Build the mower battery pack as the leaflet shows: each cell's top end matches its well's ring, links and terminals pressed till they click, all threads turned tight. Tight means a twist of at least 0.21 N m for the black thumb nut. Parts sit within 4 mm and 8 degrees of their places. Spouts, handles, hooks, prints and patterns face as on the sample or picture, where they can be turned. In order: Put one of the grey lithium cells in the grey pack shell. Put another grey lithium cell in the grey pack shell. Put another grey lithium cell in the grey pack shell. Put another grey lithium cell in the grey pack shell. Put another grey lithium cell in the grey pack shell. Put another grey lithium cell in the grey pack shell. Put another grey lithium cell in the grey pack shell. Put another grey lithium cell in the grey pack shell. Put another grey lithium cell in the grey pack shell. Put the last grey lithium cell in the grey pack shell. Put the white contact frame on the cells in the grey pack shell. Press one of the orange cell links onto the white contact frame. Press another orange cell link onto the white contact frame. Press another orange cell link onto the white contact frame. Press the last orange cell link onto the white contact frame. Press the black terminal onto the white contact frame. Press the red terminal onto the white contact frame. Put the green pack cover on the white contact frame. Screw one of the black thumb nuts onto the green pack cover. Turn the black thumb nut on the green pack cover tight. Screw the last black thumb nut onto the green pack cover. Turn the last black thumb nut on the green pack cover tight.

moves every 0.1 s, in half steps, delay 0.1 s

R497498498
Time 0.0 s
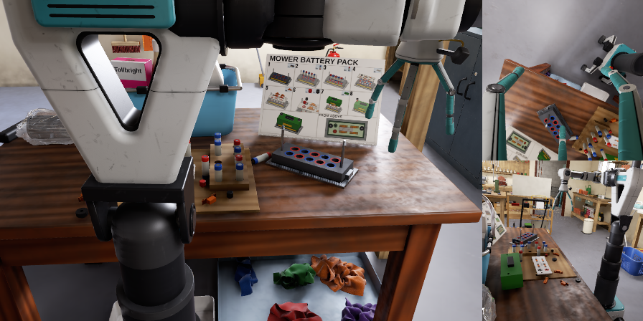C528 R585579436500600500400500503175t500404700i583548700m417548700e609505350

R497492498t500506500i495497500m505497500
R497486498t500512500i490494500m510494500
R498482499t500512500i490494500m510494500
Rt500511500i491495500m509495500
Rt500511500i490495500m510495500
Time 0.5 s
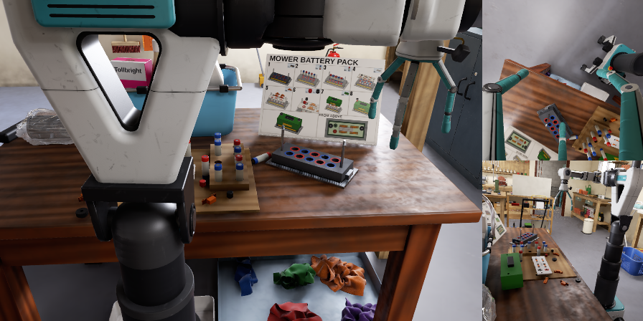C528 R585577436500600500400500503156t500415700i573542700m427542700e609505350

R497496498t500511500i491495500m509495500
Rt500511500i491495500m509495500
Rt500511500i491494500m509494500
Rt500511500i491494500m509494500
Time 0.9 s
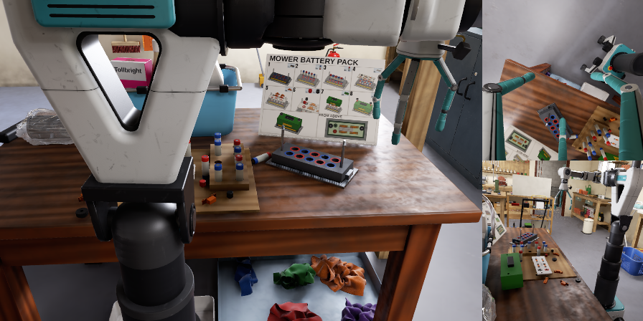C528 R585577436500600500400500503130t500430700i562536700m438536700e609505350

Rt500511500i490494500m510494500
R497496498t500511500i490495500m510495500
R495494497t500511500i490495500m510495500
Rt500512500i490494500m510494500
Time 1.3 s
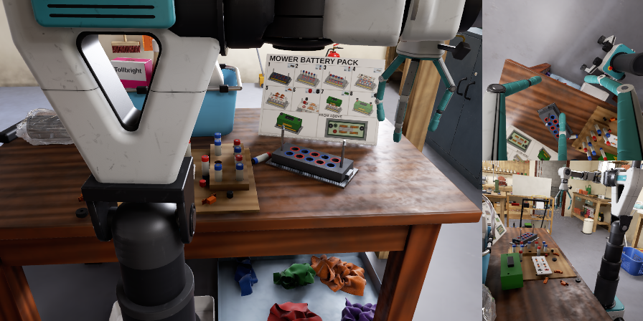C528 R585577436500600500400500503100t500445700i550528700m450528700e609505350

Rt500512500i490494500m510494500
Rt500512500i490494500m510494500
Rt500512500i489494500m511494500
Rt500512500i489494500m511494500
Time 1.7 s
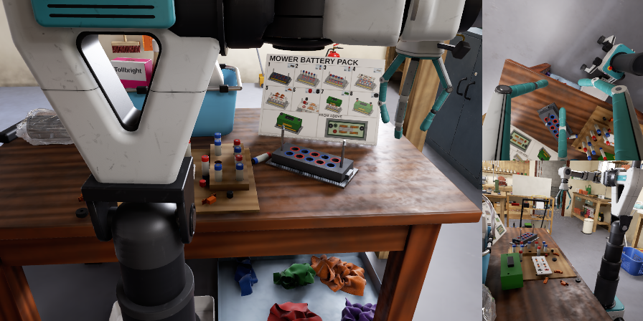C528 R584576436500600500400500503070t500460700i537521700m463521700e609505350

Rt500513500i489494500m511494500
Rt500506500i489494500m511494500
Rt500505500i495497500m505497500
hold
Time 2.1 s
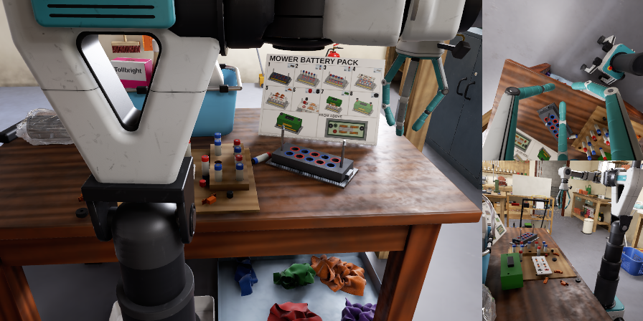C528 R584576436500600500400500503039t500475700i523514700m477514700e609505350

R498496496t500511498i490494497m510494497e498492496
R498484496t500501500i498499500m502499500e497458494
R498466496e497418494
R497448498i504502501m496502501e495386497
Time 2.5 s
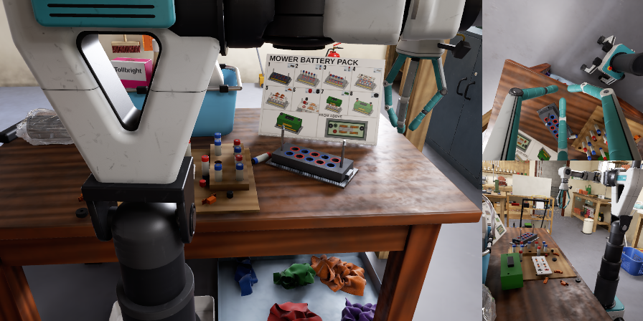C528 R584576435500600500400500503022t500483699i515509698m485509698e609503350

R497438498e494372499
R496438500e492370502
R497448501e489380503
Re488402505
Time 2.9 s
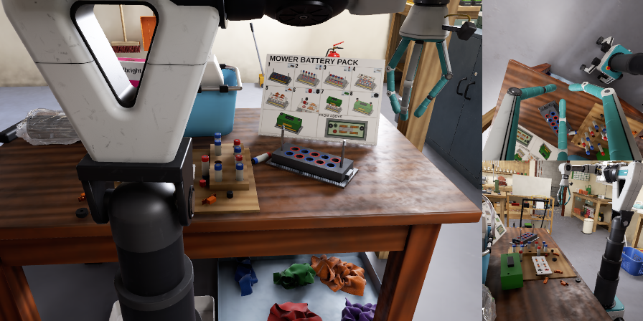C528 R584567435500600500400500503031t500478700i519511699m481511699e609485350

R498484499
hold
hold
hold
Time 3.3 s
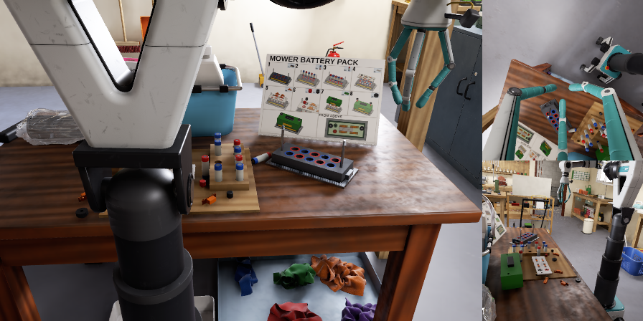C528 R584563435500600500400500503031t500478700i519511699m481511699e607473351

hold
R494498499
R487498502501500503500
R473498510505498508500
R454498519507494516500
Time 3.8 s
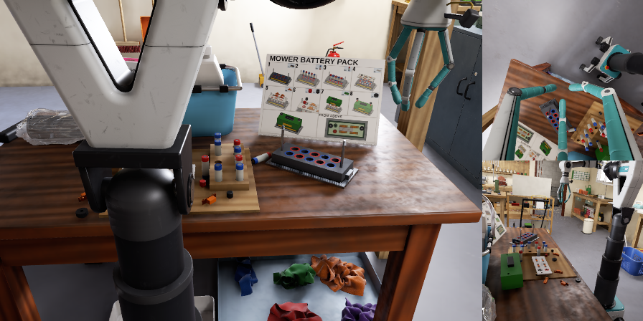C528 R584563436499600500400499503031t500478700i519511699m481511699e607473351

R432498529510492522500
R409496539514488531500
R387488550518488541500
R368478559521486547500
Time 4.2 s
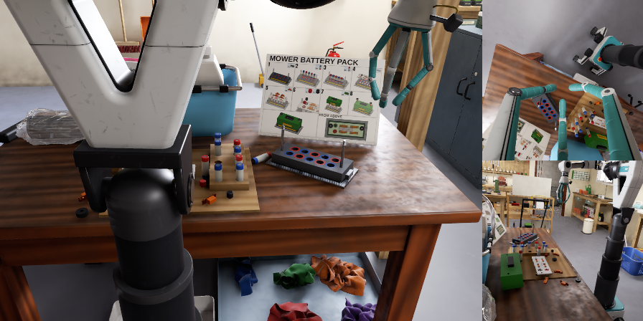C528 R572563441486599506401486498031t500478700i519511699m481511699e608476353

R349464567526488555500
R338448574529488561500
R329430581530490567500
R326410586533494570500
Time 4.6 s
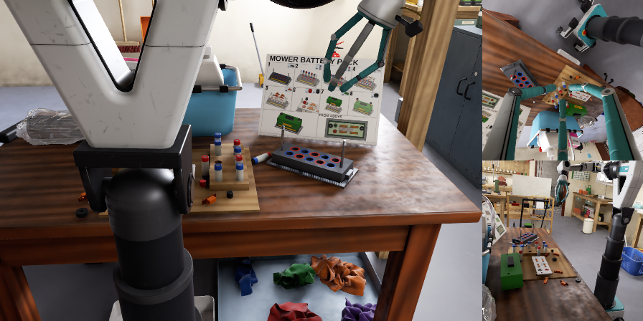C528 R546557453457589517410459487031t500478700i519511699m481511699e610482358

R331390591534498573500
R339372596533504578500
R353360599532510579500
R371354605528516579500
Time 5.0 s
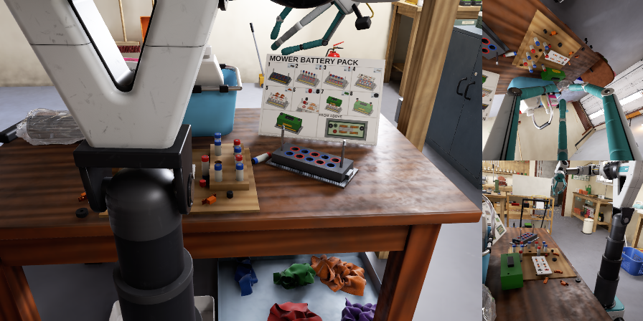C528 R518538469426561529433430476031t500478700i519511699m481511699e611491367

R393356611520522577500e495554567
R413368616513528573500e491552571
R429386621503534567500e486548575
R441416623493536559500e481542584
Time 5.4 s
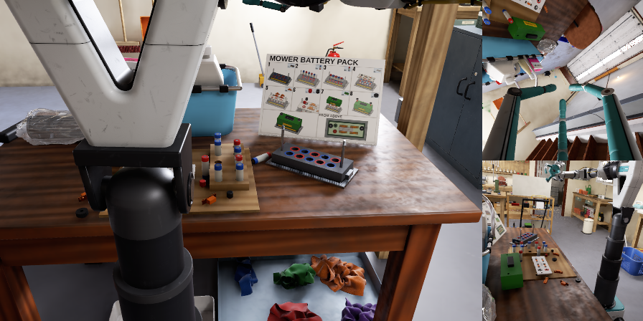C528 R500513488413522543464411473031t500478700i519511699m481511699e610500378

R446452624481538552500e476544584
R446492619469536540500e471542589
R439534608459534527500e464540593
R429572593451530513500e458540596
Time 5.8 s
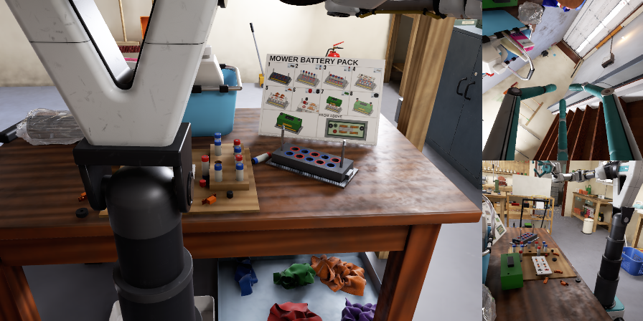C528 R492504509419504559486402488031t500478700i519511699m481511699e606507393

R420604573444526500500e456530595
R415630550440520483500e450520596
R418644528440514467500e450508593
R433640512445508456500e446496591
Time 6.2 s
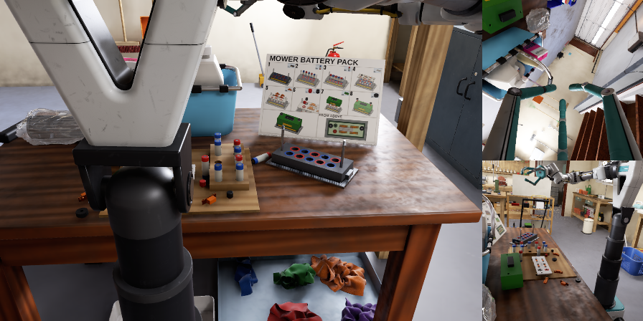C528 R481522522428522565487403519031t500478700i519511699m481511699e599512410

R456624500451502446500e448482585
R481598493458498441500e450470577
R503572488463496436500e455462569
R520548486469494435500e455454564
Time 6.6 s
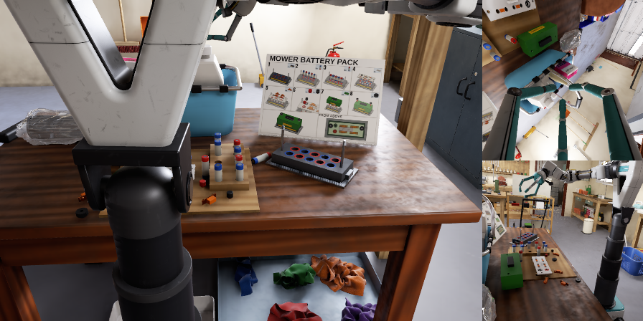C528 R475544522440558556462418544031t500478700i519511699m481511699e590511424

R532530484472492437500e457454558
R539512481474488441500e458454552
R542500476475488444500e463458543
R542488472477486449500e462456540
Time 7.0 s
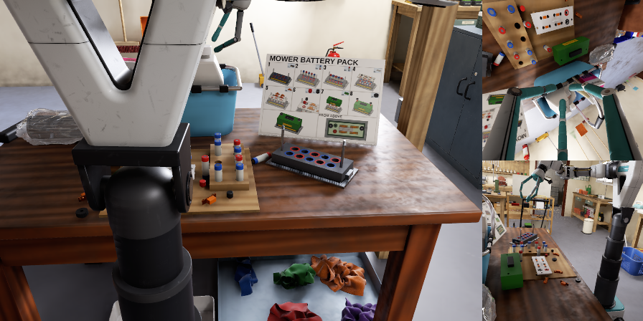C528 R481551519462582543436443552031t500478700i519511699m481511699e583505434

R540480468477486452500e465458535
R538476467479486457500
R534472466481486461500
R530472469483486467500
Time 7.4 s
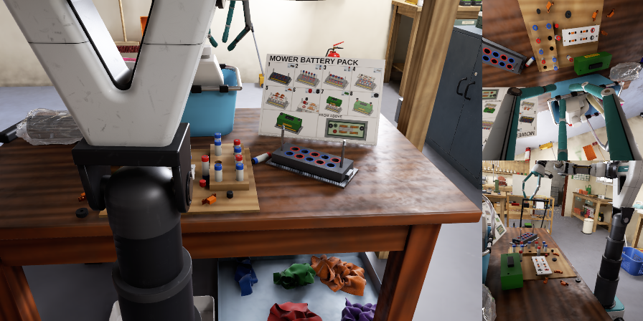C528 R490550514482594530420468551031t500478700i519511699m481511699e577498440

R524472470484488472500
R520474474486490476500e479478516
R515478479488492481500
R512484484492492486500
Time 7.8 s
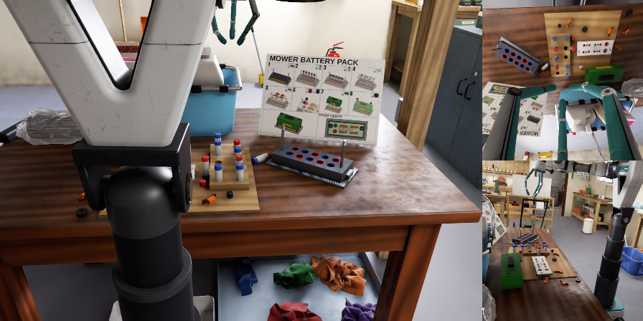C528 R495546509495598520413485548031t500478700i519511699m481511699e573492443

R506488490
R502492492499498495500
hold
hold
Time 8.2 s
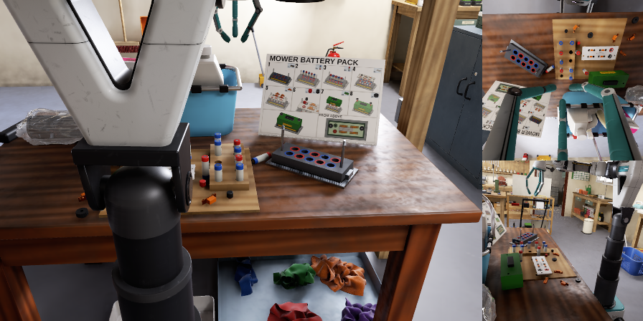C528 R497544507499598518412491546031t500478700i519511699m481511699e572491444

R497498498
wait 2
R498500499
R497504501497502501500
R500530504493506500500
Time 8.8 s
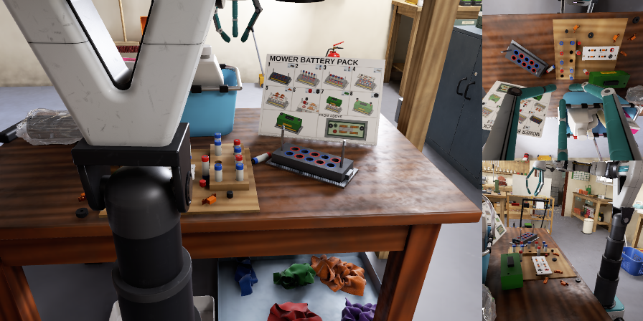C528 R497544507499598518412491546031t500478700i519511699m481511699e572490445

R500568507488510500500
R500610512484514500500
R502638513483518502500
R504652514481520500500
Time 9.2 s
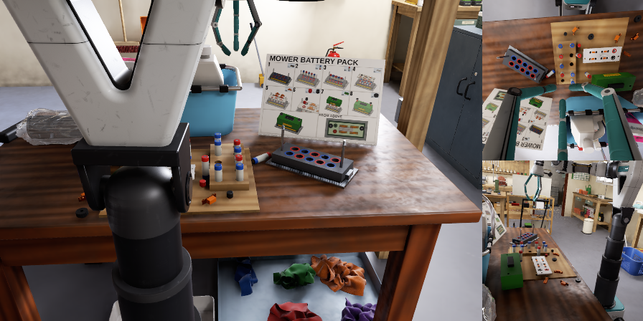C528 R497556508500599511414494551031t500478700i519511699m481511699e570494446

R502656513481520500500e476570509
R501658510486516501500e475572506
R499660506e477572503
R499660502e484572495
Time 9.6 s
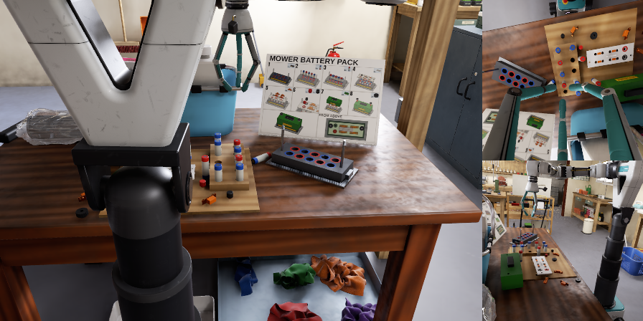C528 R498582510500600500420500560031t500478700i519511699m481511699e566506448

R501660498500502500500
R499652497
R498642496
R498618496
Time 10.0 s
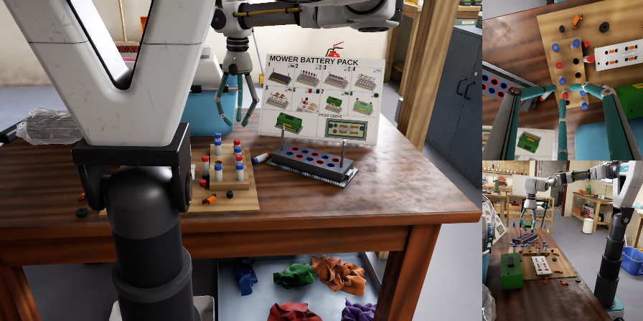C528 R498607511500600499421500561031t500478700i519511699m481511699e563518447

R498588496
R499554497
hold
hold
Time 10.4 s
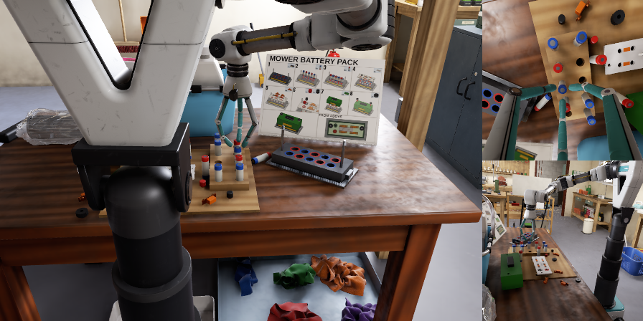C528 R498622510500600499421500561031t500478700i519511699m481511699e560526446

hold
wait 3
R498508499
R498520499
R498530499501498498500
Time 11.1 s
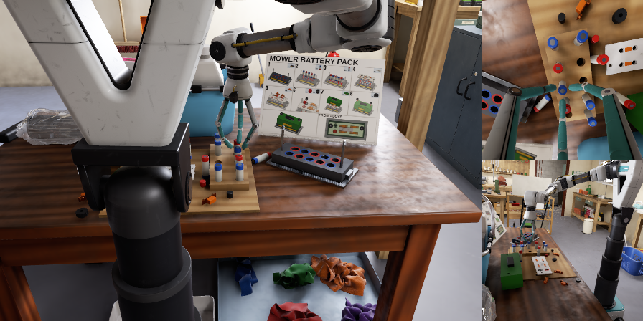C528 R498623510500600500421500561031t500478700i519511699m481511699e559527446

R498528499
R498520499
R497510498500500500500
hold
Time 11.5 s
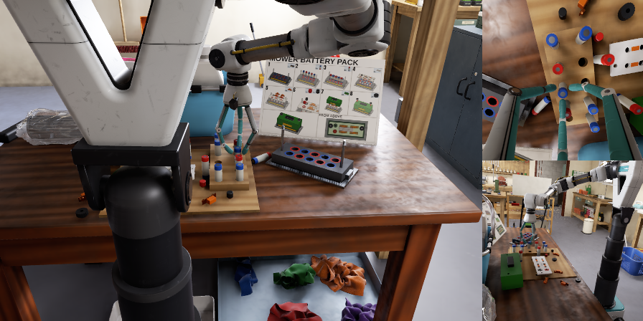C528 R498627510500600500421500561031t500478700i519511699m481511699e558529446

hold
hold
Rt500504500i498499500m502499500
Rt500506500i496498500m504498500
Rt500506500i496498500m504498500
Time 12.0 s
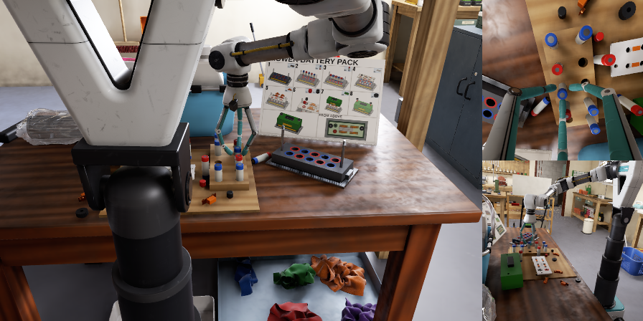C528 R498628510500600500421500561030t500479700i519511699m481511699e558529446

Rt500506500i496498500m504498500
Rt500506500i496498500m504498500
Rt500506500i496498500m504497500
Rt500504498i496497498m504497498
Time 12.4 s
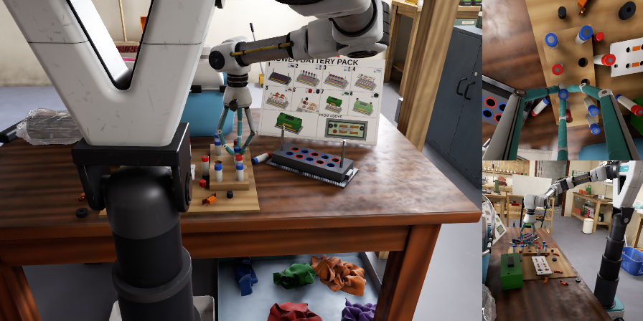C528 R498628510500600500421500561019t500486700i515509699m485509699e558529446

Rt500511495i486491494m514492494
Rt500518492i477486490m523487490
Rt500521491i474485488m526485488
R499496497t500519492
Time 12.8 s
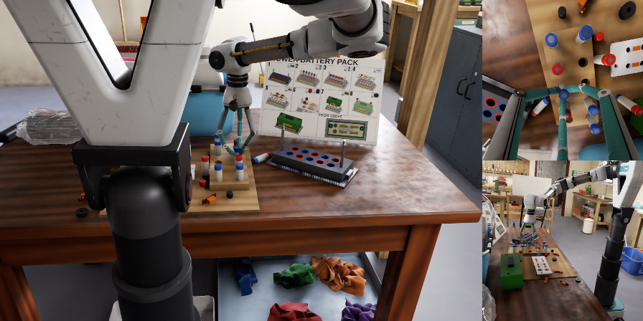C528 R498628510500600500421500561015t500489699i513508699m487508699e558529446

Rt500518493
Ri474485488
Rm526485488
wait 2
R498480499
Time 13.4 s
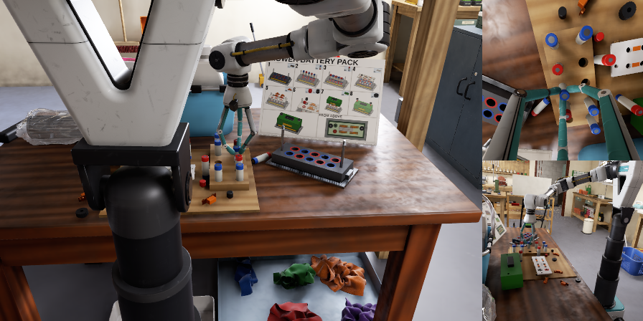C528 R498628510500600500421500561014t500490698i513508699m487508699e558529446

R501464498e510480503
R513448498e523470500
R532444493500502500500e537466492
R573454487500508500500t500517494i473486488m527486488
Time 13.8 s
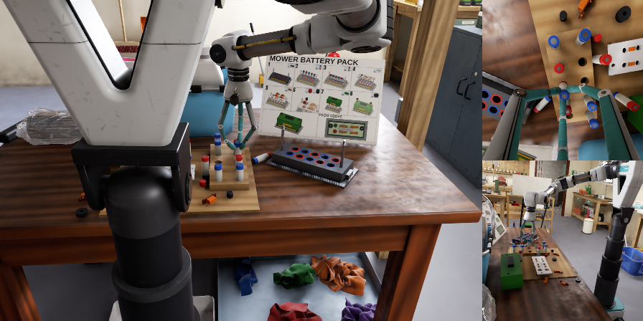C528 R499623510500600500421500561014t500490698i513508699m487508699e559527446

R611468482500514500500
R641480477500518500500
R654486475498520499500
R660488473498520499500e587476431
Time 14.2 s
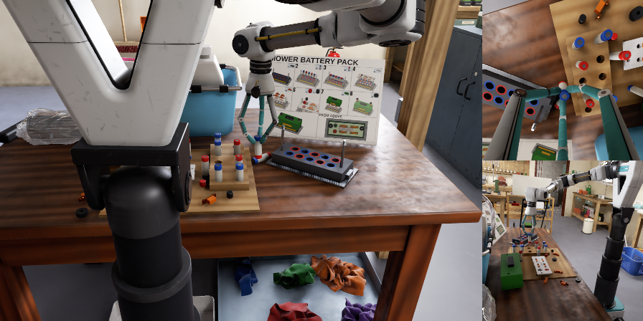C528 R517618508500600500425500567014t500490698i513508699m487508699e571523440

R660488473498518499500e580474431
R661488474500518500500e576470431
R659488475501518498500
R649490476501518498500
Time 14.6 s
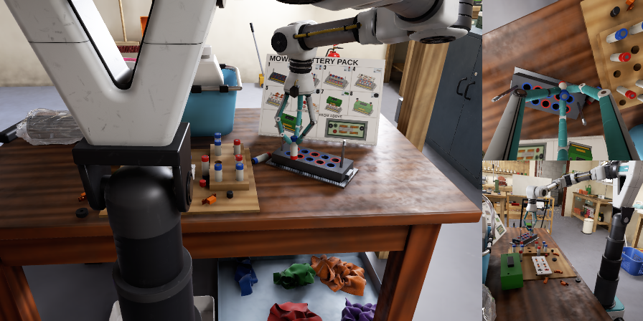C528 R539617504500600500432500573014t500490698i513508699m487508699e585519428

R633494479499518497500
R599504482t500516494i472487487
R563512488
R532512493
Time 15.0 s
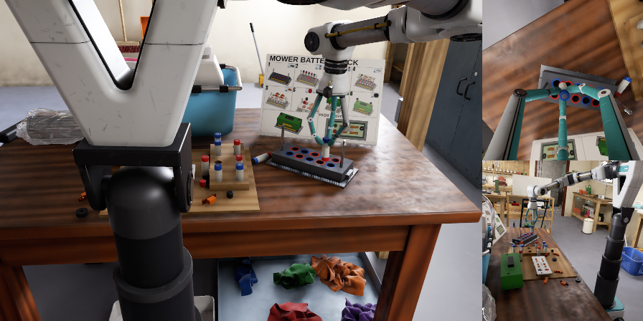C528 R563617501500600499440501580014t500490698i513508699m487508699e593516419

Ri473487488m528487488
hold
hold
hold
hold
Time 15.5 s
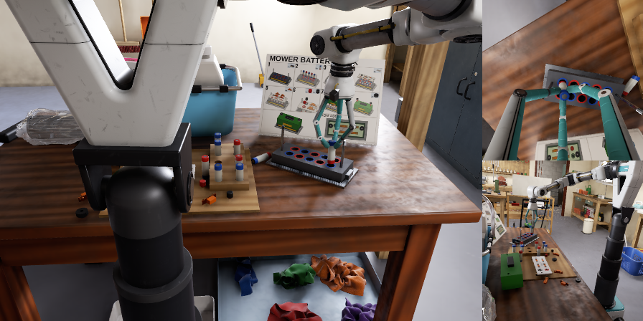C528 R566618500501600499440501580014t500490698i513508699m487508699e593516418

hold
R501500491509502505500
R503502483514502511500
R506502482514500511500
R503498488t500516495i472487487m529487487
hold
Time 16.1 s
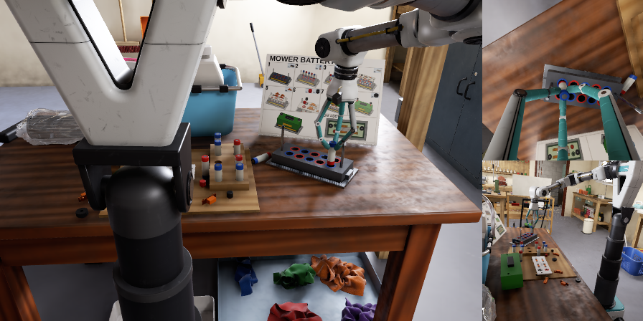C528 R567619499497600505441495580014t500490698i513508699m487508699e596516413

hold
Ri472488488m528488488
hold
hold
